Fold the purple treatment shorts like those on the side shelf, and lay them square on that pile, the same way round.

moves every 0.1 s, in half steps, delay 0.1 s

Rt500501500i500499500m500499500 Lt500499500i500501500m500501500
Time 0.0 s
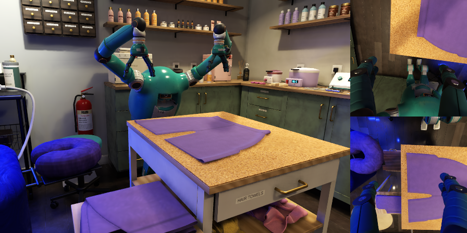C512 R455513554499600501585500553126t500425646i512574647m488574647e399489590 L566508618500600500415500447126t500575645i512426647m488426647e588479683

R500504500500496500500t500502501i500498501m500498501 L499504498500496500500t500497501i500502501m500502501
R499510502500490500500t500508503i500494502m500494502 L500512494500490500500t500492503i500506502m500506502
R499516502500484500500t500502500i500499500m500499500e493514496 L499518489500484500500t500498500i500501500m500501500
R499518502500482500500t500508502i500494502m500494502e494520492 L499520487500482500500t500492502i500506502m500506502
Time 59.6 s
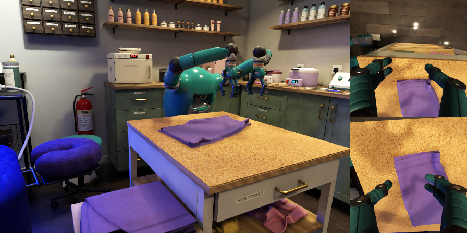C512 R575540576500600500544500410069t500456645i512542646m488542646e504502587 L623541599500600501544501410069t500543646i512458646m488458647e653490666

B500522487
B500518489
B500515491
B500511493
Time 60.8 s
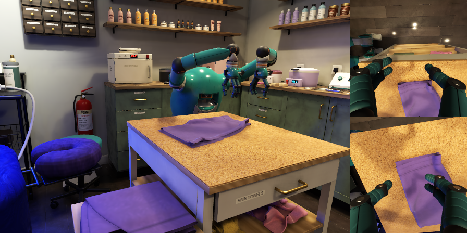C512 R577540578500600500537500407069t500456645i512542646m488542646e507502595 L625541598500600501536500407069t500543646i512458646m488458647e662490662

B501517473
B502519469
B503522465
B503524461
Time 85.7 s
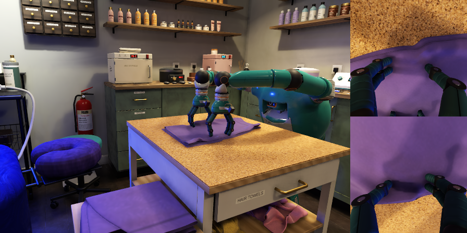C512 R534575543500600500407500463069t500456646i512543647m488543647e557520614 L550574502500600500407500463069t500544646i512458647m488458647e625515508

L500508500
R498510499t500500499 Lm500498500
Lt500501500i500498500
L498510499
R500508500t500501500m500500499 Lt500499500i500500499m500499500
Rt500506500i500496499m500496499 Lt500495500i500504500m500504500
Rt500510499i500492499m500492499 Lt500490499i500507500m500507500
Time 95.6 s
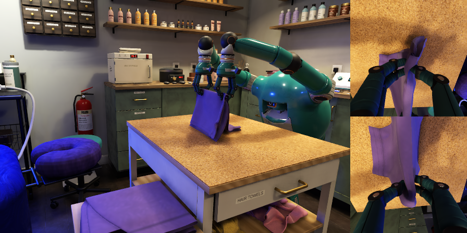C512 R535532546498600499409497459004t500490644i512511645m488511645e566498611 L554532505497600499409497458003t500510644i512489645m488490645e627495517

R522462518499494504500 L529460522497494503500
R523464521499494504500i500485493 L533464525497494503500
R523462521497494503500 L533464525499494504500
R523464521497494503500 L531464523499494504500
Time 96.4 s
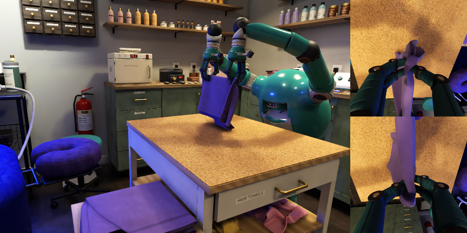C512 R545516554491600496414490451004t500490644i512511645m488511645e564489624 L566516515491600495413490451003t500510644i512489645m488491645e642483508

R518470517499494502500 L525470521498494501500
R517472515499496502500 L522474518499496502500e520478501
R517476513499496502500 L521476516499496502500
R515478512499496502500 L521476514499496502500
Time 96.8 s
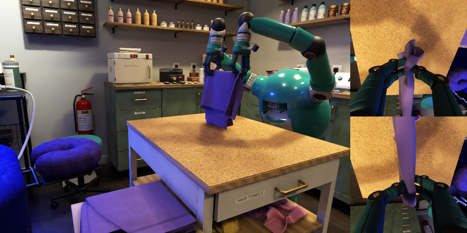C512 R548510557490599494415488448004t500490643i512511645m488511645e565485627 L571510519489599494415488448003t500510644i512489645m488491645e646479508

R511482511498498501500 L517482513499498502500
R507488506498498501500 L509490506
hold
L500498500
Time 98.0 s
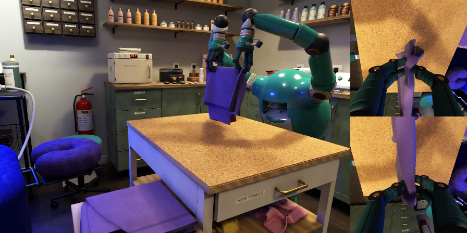C512 R550507559489599493417487447004t500490643i512511645m488511645e565484629 L574507522488599493416487447003t500510644i512489645m488491645e648477508

hold
hold
hold
hold
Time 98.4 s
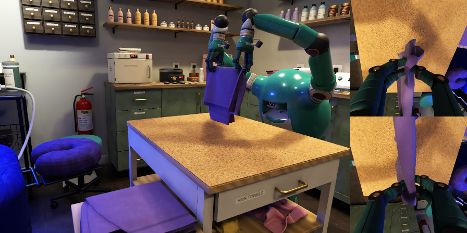C512 R550507559489599493417487447004t500490643i512511645m488511645e565484629 L574507522488599493416487447003t500510644i512489645m488491645e648477508

hold
hold
hold
hold
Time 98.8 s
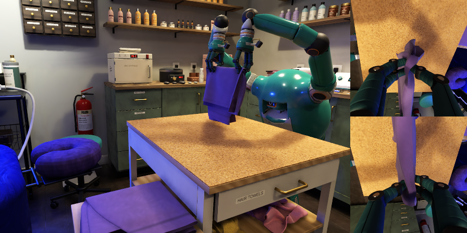C512 R550507559489599493417487447004t500490643i512511645m488511645e565484629 L574507522488599493416487447003t500510644i512489645m488491645e648477508

hold
hold
hold
hold
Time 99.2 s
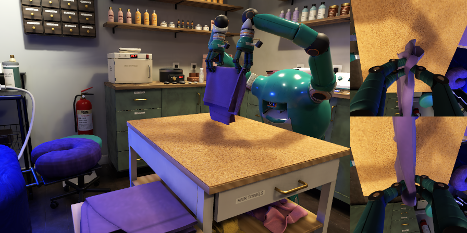C512 R550507559489599493417487447004t500490643i512511645m488511645e565484629 L574507522488599493416487447003t500510644i512489645m488491645e648477508

hold
B500501500
B500503500
B500506500
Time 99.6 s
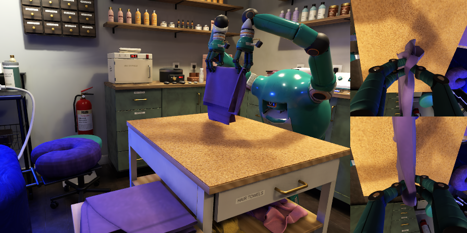C512 R550507559489599493417487447004t500490643i512511645m488511645e565484628 L574507521488599493416487447003t500510644i512489645m488491645e648477507

B500510499
B500513499
B500515499
B500517499
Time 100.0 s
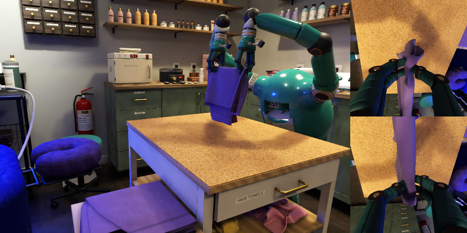C512 R553507555489599493416487447004t500490643i512511645m488511645e568484624 L577507518488599493416487447003t500510644i512489645m488491645e651477503

B500520499
B500523499
B500525498
B500528498
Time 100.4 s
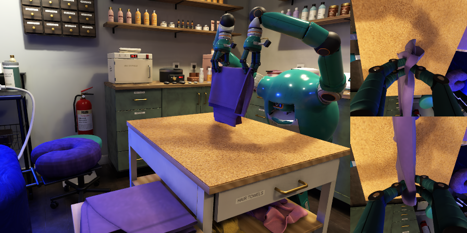C512 R557507548489599493416487447004t500490643i512511645m488511645e573484617 L581507511488599493416487448003t500510644i512489645m488491645e655477495

B500530498
B500531498
B500533498
B500534498
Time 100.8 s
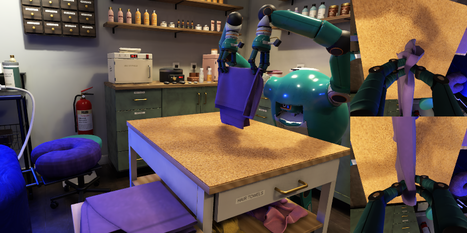C512 R564507538489599493416487448004t500490643i512511645m488511645e580484606 L587507500488599493416487448003t500510644i512489645m488491645e662477484

B500536498
B501537497
B501538497
B500538498
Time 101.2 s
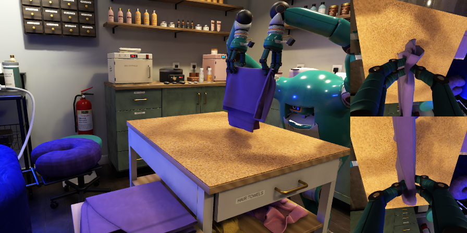C512 R571507527488599493416486448004t500490643i512511645m488511645e586484596 L594507489488599493415487449003t500510644i512489645m488491645e667477474

B500539498
B500540497
B500540497
B500540498
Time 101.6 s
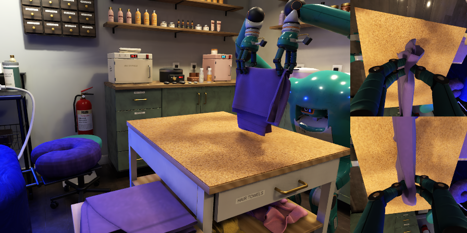C512 R580507512488599493415487449004t500491643i512511645m488511645e597484579 L603507473488599494415487449003t500510644i512489645m488491645e677477456

B500539498
B500538497
B500538497
B500537498
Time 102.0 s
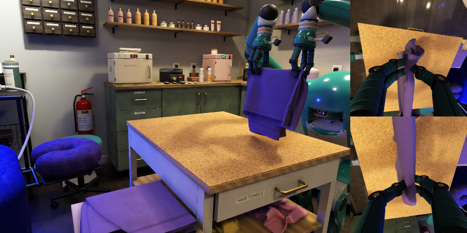C512 R588507498488599493415487450004t500491643i512511645m488511645e606484565 L611507460488599494414487450003t500510644i512489645m488491645e685477441

B500536498
B500535498
B500533498
B500531498
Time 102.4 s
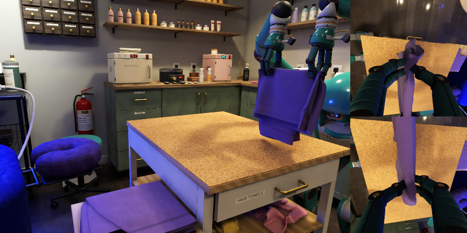C512 R596507485488599493414487450004t500491643i512511645m488511645e614484553 L618507447488599494414487451003t500510644i512489645m488491645e692477429

B500530498
B500528498
B500525498
B501523498
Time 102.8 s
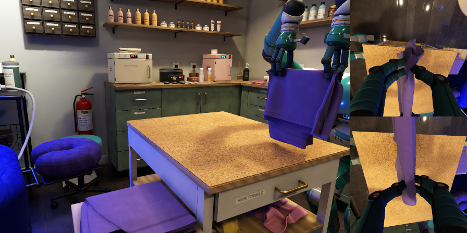C512 R601507476488599493414487451004t500491643i512511645m488511645e619484545 L623507438488599494414487451003t500510644i512489645m488491645e696477421

L499500502 B501520499
B500518499
B500515499
B500513499
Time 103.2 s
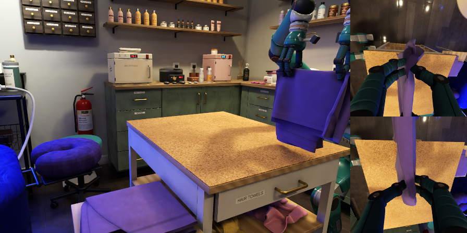C512 R606507468488599493414487451004t500491643i512511645m488511645e624484537 L628507429488599494414487451003t500510644i512489645m488491645e701477411

B500510500
B500507500
hold
B500501499
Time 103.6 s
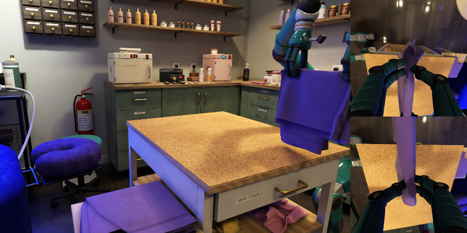C512 R608507465488599494414487451004t500491643i512511645m488511645e626484534 L630507426488599494414487451003t500510644i512489645m488491645e702477409

B500502497
B499505493
B499507488
B500510484
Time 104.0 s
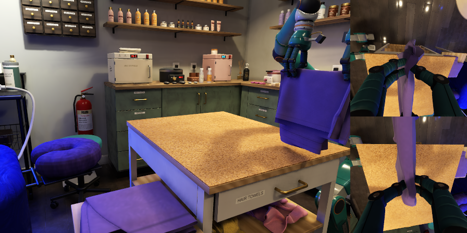C512 R608507466488599494413487452004t500491643i512511645m488511645e627484535 L629507427488599494413487453003t500510644i512489645m488491645e701477408

B500512480
B500515475
B500517471
B499520468
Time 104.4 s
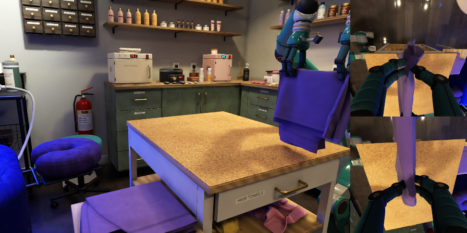C512 R607507470488599494410487458004t500491643i512511645m488511645e631484538 L626507430488599495410487459003t500510644i512489645m488491645e696477406

B499522465
B500523461
B500525457
B500527454
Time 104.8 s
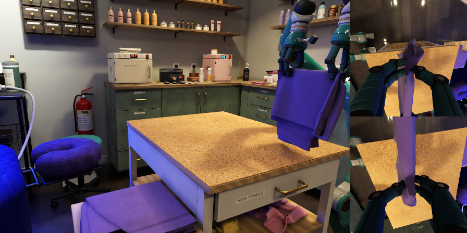C512 R608507477487599496406486468004t500491643i512511645m488511645e640484542 L622507435487599496406487469003t500510644i512489645m488491645e689477403

B500530451
B500532448
Rm500485494 B500533445
B500534442
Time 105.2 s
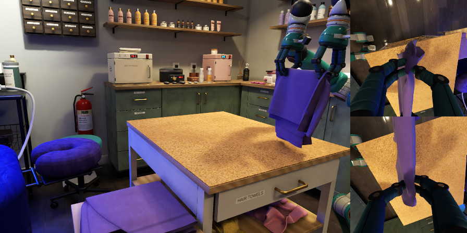C512 R609507485487599497403486481004t500491643i512511645m488511645e648484545 L618507441487599498403487481003t500510644i512489645m488491645e681477401

B500535440
B501537438
Rt500518491 B501538437
B500538436
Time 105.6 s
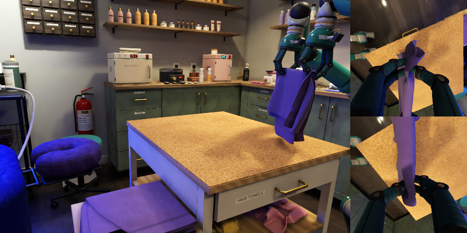C512 R613507497486599500401486501003t500491643i512511645m488511645e665484548 L613507453487599501401487502003t500510644i512489645m488491645e665477401

Rt500518490 B500539435
Ri500485493 L502498501499500502500 B501540433
B501540432
B501541432
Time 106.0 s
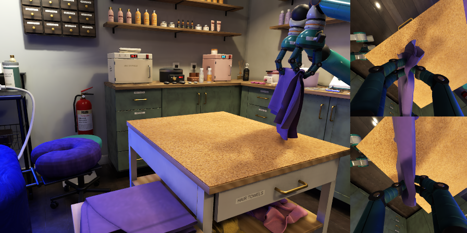C512 R619507506487599502403486518003t500491644i512511645m488511645e677484548 L611507463487599503403486519003t500510644i512489645m488491645e655477402

B500540433
B500540433
B501540433
B501540434
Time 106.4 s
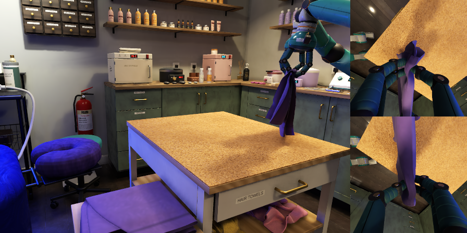C512 R628507517488599505409486540004t500491644i512511645m488511645e696484543 L611507476487599506410486540003t500509644i512489645m488491645e638477408

Lt500482490 B500538436
B500537437
B500537438
B501537439
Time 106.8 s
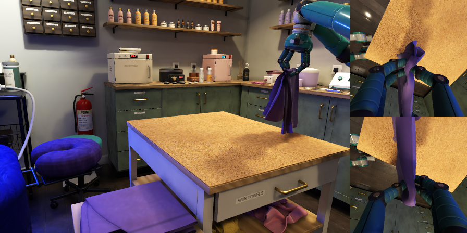C512 R638507524489599508419486557003t500491644i512511645m488511645e710484537 L613507488489599508419486557002t500509644i512490645m488491645e627477415

B501535443
B500533445
B500531447
B500530449
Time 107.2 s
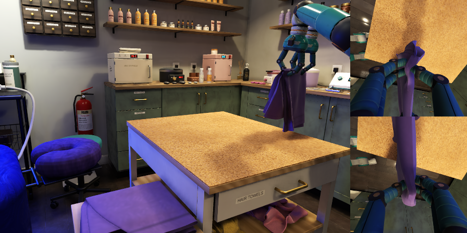C512 R648507529490599510430486570003t500491644i512511645m488511645e720484529 L616507497490599510430486570002t500509644i512490645m488491645e618477424

B500528453
B499526456
B499524459
B500522463
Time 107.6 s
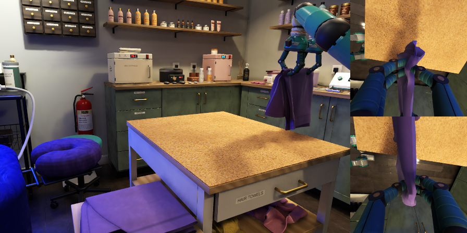C512 R655507531492599511439486578003t500491643i512511645m488511645e726484523 L620507504492599511439486578002t500509643i512490645m488491645e613477429

B500520467
R499500502 B500518471
B500516474
B499513478
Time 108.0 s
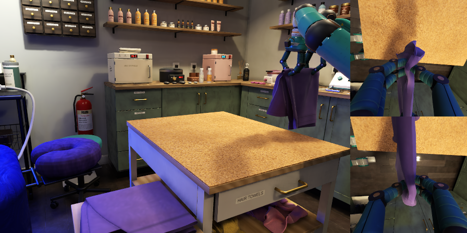C512 R661507532493599511447487584003t500491643i512511645m488511645e731484517 L624507509493599512448486584002t500509643i512490645m488491645e609477435

B499510482
B500507487
B500505492
B500503496
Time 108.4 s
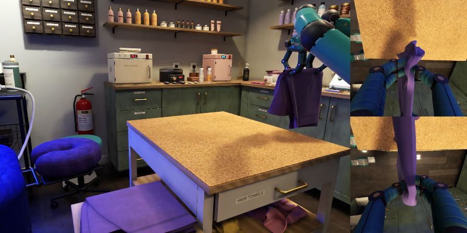C512 R665507533493599512452486587003t500491643i512511645m488511645e734484514 L626507511493599512453486587002t500509643i512490645m488491645e607477439

hold
B500502500
B500503500
B500505500
